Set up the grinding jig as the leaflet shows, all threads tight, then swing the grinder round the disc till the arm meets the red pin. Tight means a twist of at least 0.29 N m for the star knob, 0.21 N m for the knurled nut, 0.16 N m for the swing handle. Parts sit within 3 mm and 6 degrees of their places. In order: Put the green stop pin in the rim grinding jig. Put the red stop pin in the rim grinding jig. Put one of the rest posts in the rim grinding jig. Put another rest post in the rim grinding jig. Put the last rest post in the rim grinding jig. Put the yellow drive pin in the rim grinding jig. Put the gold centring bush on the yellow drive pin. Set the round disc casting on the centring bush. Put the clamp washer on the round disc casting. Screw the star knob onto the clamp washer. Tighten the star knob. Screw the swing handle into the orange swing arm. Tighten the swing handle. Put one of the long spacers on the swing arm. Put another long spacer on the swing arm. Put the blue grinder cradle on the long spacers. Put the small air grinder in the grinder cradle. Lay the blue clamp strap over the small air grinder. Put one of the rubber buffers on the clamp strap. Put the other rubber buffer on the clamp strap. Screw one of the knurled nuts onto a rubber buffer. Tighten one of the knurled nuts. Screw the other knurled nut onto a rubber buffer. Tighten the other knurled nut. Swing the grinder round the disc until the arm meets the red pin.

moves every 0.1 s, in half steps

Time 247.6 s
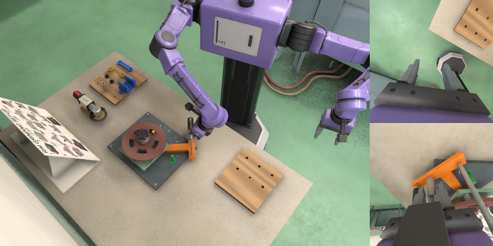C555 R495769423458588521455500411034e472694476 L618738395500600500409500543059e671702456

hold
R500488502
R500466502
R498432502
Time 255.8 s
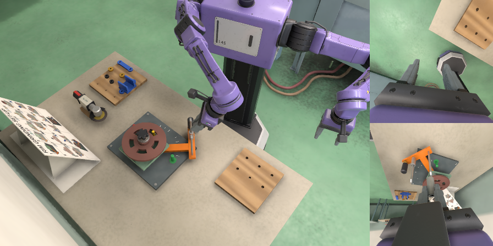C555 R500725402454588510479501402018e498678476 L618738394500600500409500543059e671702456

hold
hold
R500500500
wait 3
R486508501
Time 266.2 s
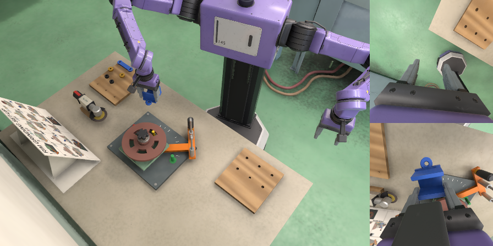C555 R456746454500600500595501468060e429677534 L618738395500600500410500543059e671702456

R608440389498474498500
R608442389500474498500
R608444389500474500500
R608444387498474500500
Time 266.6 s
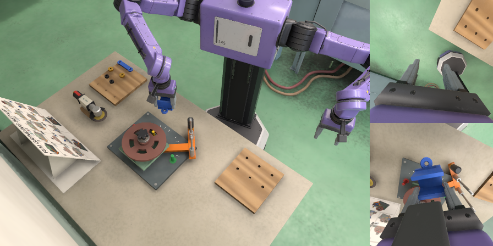C555 R471738438500600501598500481060e439669513 L618738395500600500409500543059e671702456

R608448387498474500500
R606452391498474498500
R595460402498476498500
R579472420498480498500
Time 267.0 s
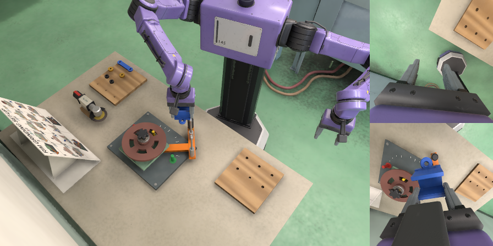C555 R489730419500600501600500496060e455667495 L618738394500600500409500543059e671702456

R555486442498486498500
R533496465
R514500483498496500500
R505500493
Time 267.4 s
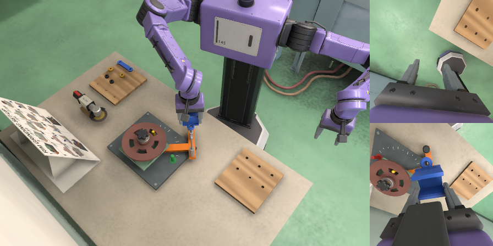C555 R496729411500600500600500502060e464669489 L618738394500600500409500543059e671702456

hold
hold
R500498500
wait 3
R499508490
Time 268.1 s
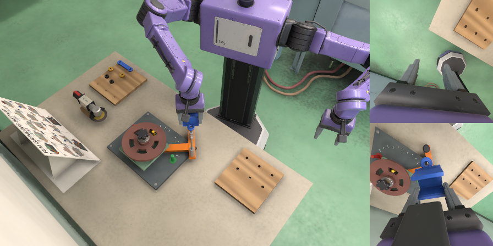C555 R496729411500600500600500503060e464669488 L618738394500600500409500543059e671702456

R500518478500498500500
R501532474
R502536478
R501530488
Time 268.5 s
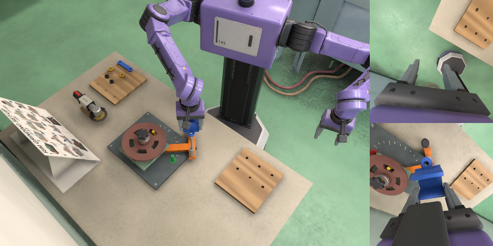C555 R497734407500600500600500504060e466672485 L618738394500600500409500543059e671702456

R500524496
R498526500
R500538502
R500556500
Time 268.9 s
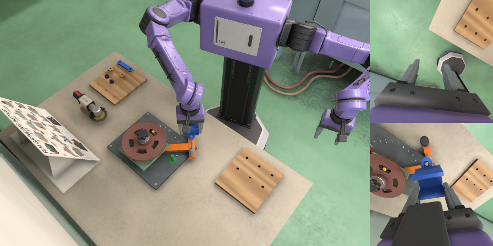C555 R497739407500600500600500504060e466675484 L618738395500600500409500543059e671702456

R500568500
R500576500
R498576502
R500570502
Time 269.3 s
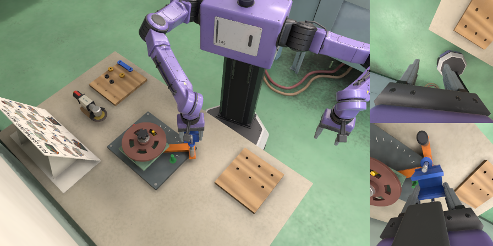C555 R497751407500600500600500504060e464680483 L618738395500600500409500543059e671702456

R500558500
R500538500
R500522500
R500508502
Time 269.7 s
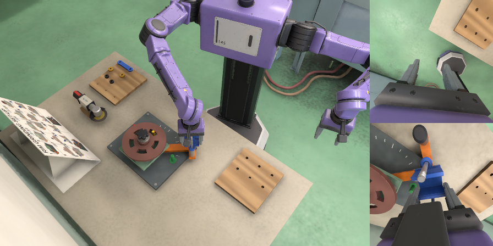C555 R497759407500600500600500504060e464684482 L618738394500600500409500543059e671702456

hold
hold
hold
R500502500500500500510
R500502500500500500509
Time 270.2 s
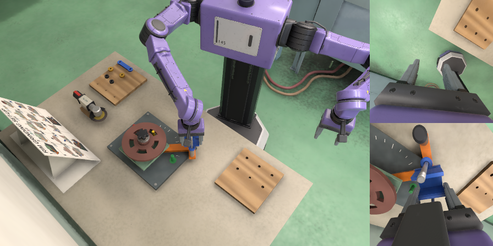C555 R497759407500600500600500504065e464685481 L618738395500600500409500543059e671702456

hold
hold
R498488500
R498468500
R494438503500498500500
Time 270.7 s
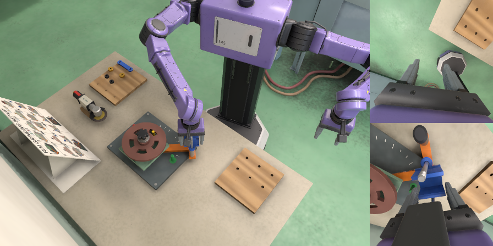C555 R496758407500600500600500504069e464684482 L618738394500600500409500543059e671702456

R487408507500496500500
R462396520500492500500
R427400539500486500500
R393420557500480500500
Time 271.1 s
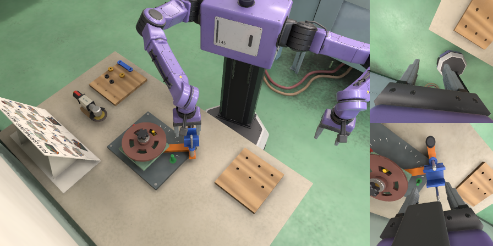C555 R491742409499600500600501508069e461676487 L618738394500600500409500543059e671702456

R370442567500476498500
R360462572502474498500
R357478574502474500500
R357488574502474502500
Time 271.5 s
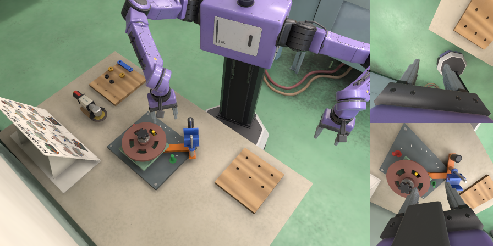C555 R472734419500600499598500520069e446671502 L618738395500600500410500543059e671702456

R357496574502474502500
R357502574502472500500
R355510576502472500500
R355514574502472500500
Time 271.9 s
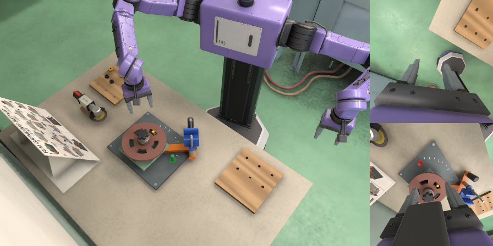C555 R445733433500600499593500537069e436672517 L618738395500600500409500543059e671702456

R355518574502474502500
R357522574502474502500
R357526574500474502500
R359532574500472500500
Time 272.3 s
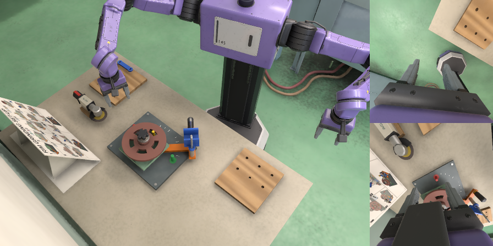C555 R421736445500600499586500551069e431675529 L618738395500600500409500543059e671702456

R359536574500472500500
R360542572502474500500
R362548570502474502500
R368556567502476502500
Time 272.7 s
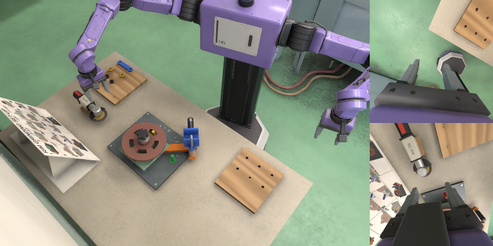C555 R398743458501600500577500564069e428680536 L618738395500600500409500543059e671702456

R376564564500476502500
R395568554500480502500
R422568542500486502500
R452556525500492502500
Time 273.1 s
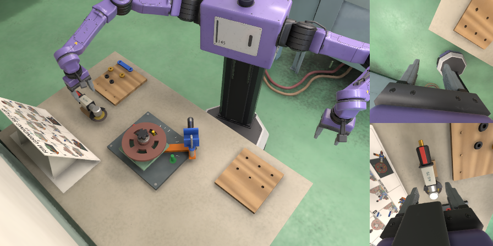C555 R379754467501600500568500573069e426686536 L618737395500600500409500543059e671702456

R477540512
R492522503
R498510500
hold
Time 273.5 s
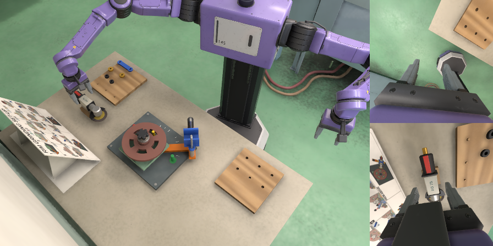C555 R376759469500600500567500574069e425688535 L618738395500600500409500543059e671702456

hold
hold
hold
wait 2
R504516498500498500481
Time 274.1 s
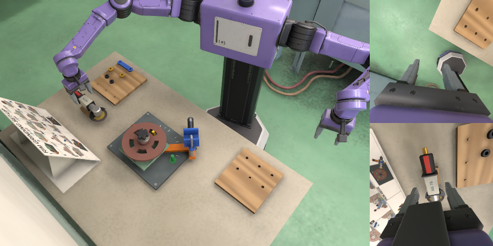C555 R376760469500600500567500574068e425688535 L618738395500600500409500543059e671702456

R508534497
R508550497
R504550498
R500536500
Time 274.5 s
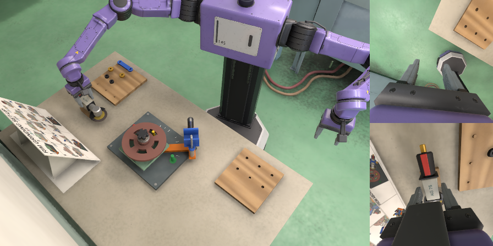C555 R377767468500600500566500575050e425691534 L618738395500600500409500543059e671702456

R500518500
hold
hold
R500500500500500500460
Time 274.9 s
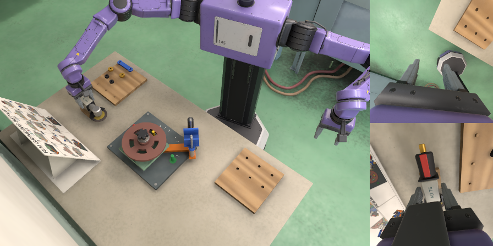C555 R377768468500600500566500575050e425692534 L618738395500600500409500543059e671702456

R500500500500500500460
R500500500500500500460
R500500500500500500490
R500500500500500500490
R500500500500500500490
R502498500
R506486497500504500500
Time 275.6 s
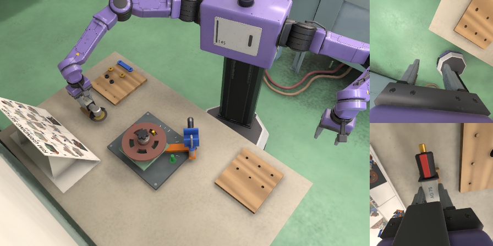C555 R377768468500600500566500575036e425692534 L618738395500600500409500543059e671702456

R513470493500508500500
R536448482500522500500
R561428470498534500500
R592412459498550500500
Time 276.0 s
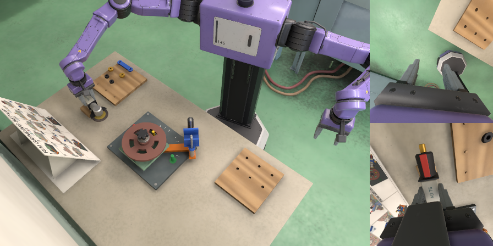C555 R384761465500600500576500565036e425688536 L617737394500600500409500543059e671702456

R610406451500560500500
R619408444500568500500
R625412442500572498500
R627414439500572500500
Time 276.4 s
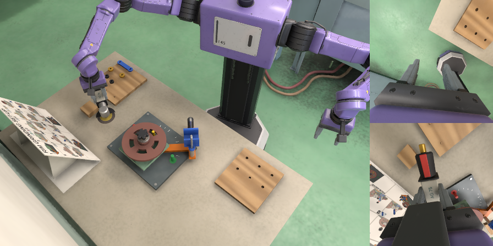C555 R403747456500600500595500530036e427682536 L617738394500600500409500543059e671702456

R631416439498572500500
R633420441500574500500
R635422439498574498500
R633426439498576498500
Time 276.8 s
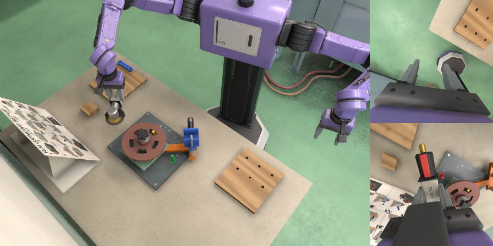C555 R425734446500600500599500487036e431675530 L617738394500600500409500543059e671702456

R633428437498576500500
R637434438500576500500
R636438436500576500500
R640444436500578500500
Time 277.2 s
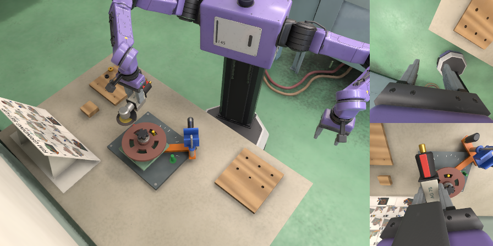C555 R445725436500600500587500450036e437668520 L617738394500600500409500543059e671702456

R640448436498580500500
R642456436498582500500
R642466436498582500500
R642484434498582500500
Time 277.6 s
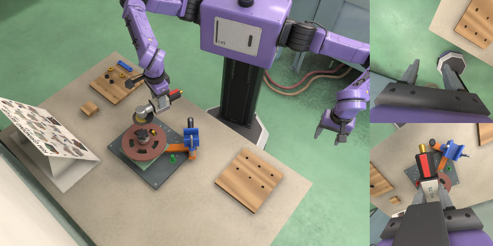C555 R468717425500600500554501416036e448664506 L617738394500600500409500543059e671702456

R640506434498580500500
R627540441498572500500
R604568452498560500500
R569580469498540498500
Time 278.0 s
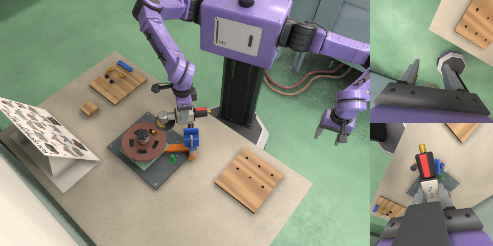C555 R492724414499600500510500400036e460666493 L618738394500600500409500543059e671702456

R536574482498522498500
R511554493
R502532498500504500500
R498512500
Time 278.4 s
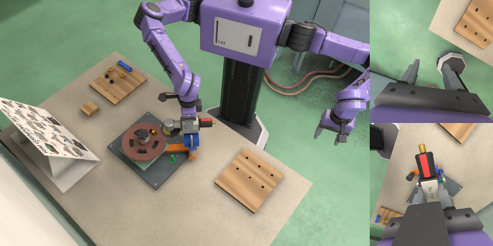C555 R495734412500600500503500400036e461672489 L617738394500600500409500543059e671702456

R500502502
hold
hold
hold
hold
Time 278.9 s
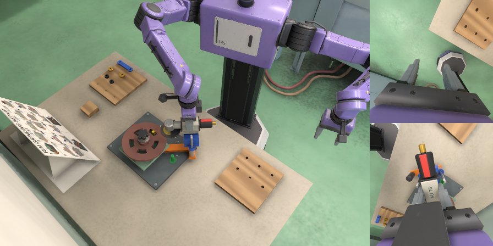C555 R495735412500600500503500400036e461672488 L618738394500600500409500543059e671702456

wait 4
R500494504
hold
hold
hold
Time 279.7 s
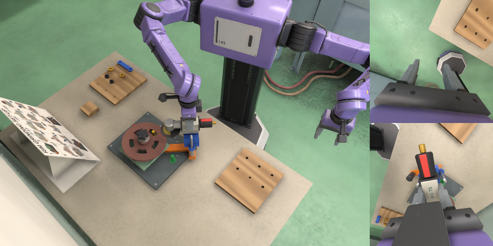C555 R495734412500600500503500400036e461672489 L618738394500600500409500543059e671702456

R506506503499498510500
R510518503498498520500
R515530505498498522500
R512534503500500518500
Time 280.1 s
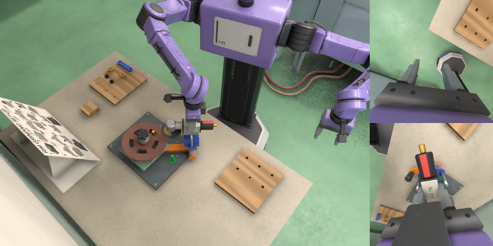C555 R496738413492600499503500400036e463671487 L617738394500600500409500543059e671702456

R506530503
R502528502
R498526502
R500526502
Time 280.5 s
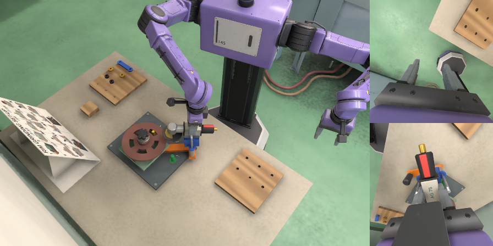C555 R497744413488599500503500400036e464673486 L617738394500600500409500543059e671702456

R500524502500500502500
R500518502
R498508502
R494500503
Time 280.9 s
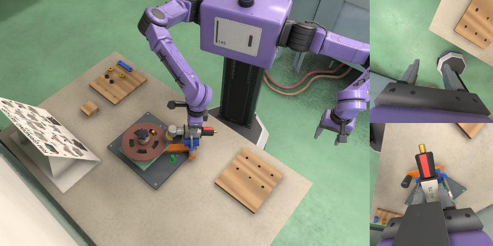C555 R497748413488599500503500400036e464675485 L618738394500600500409500543059e671702456

R492496501
R492496501500500498500
R494496501499500492500
R496498500501500486500
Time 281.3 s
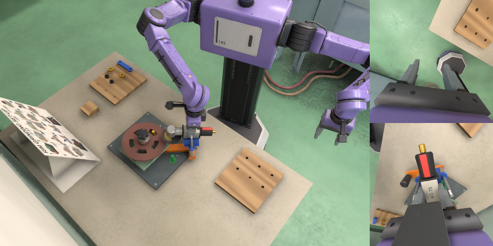C555 R496748413490600500503500400036e463676485 L618738394500600500409500543059e671702456

R496502502500500482500
R496504502500500484500
R500508502
R502508502500500496500
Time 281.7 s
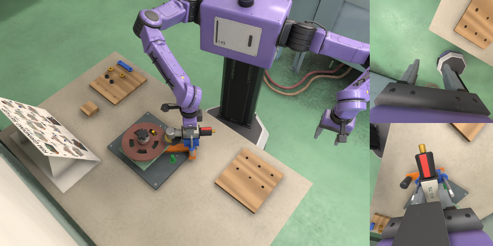C555 R496750413499600500503500400036e459679487 L617738394500600500409500543059e671702456

R504508502
R504504502
R502500502
hold
hold
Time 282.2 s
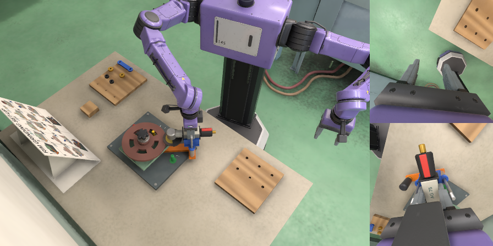C555 R496751413499600500503500400036e459679486 L618738394500600500409500543059e671702456

R500502502500500498510
R500502502500500500503
R500490504
R500466502
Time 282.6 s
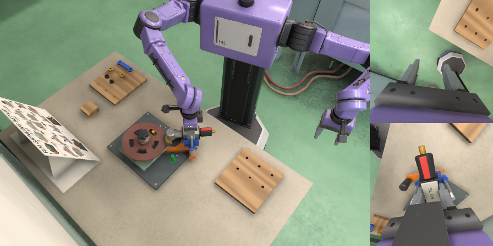C555 R496751413500600500503500400039e459680486 L618738395500600500409500543059e671702456

R500436500
R500406500
R484408526500486500500
R456438567500464500500
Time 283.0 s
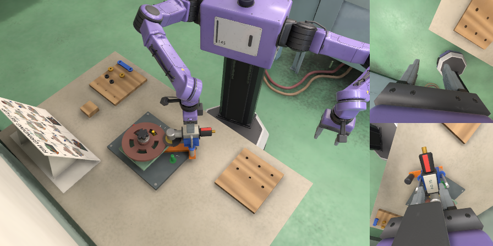C555 R496738413500600499504499400039e459673489 L618738394500600500409500543059e671702456

R428480605502442500500
R410510627502432500500e400482610
R407524634502428500500
R409530634502428500500
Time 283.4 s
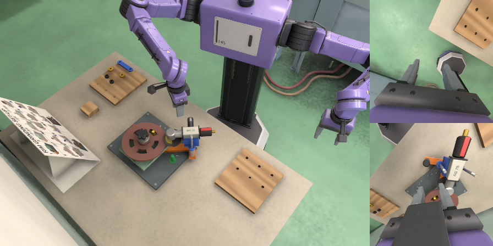C555 R483736432500600499539499408039e444669506 L617737395500600500410500543059e671702456

R412534631502426500500
R412536631502426500500
R411538633502428500500
R409538634502428500500
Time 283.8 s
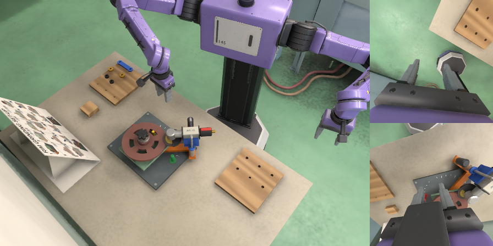C555 R470741451500600499570499428039e431673529 L618738394500600500409500543059e671702456

R411540633502428502500
R412540631502428502500
R412542631504428502500
R412542631504428502500
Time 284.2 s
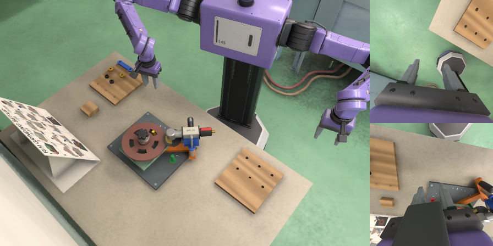C555 R453748476500600499595500467039e426686556 L618738395500600500409500543059e671702456

R416544629502426502500e535690649
R418546627502428500500e563692633
R416548629502430502500e586648622
R412548631504430502500
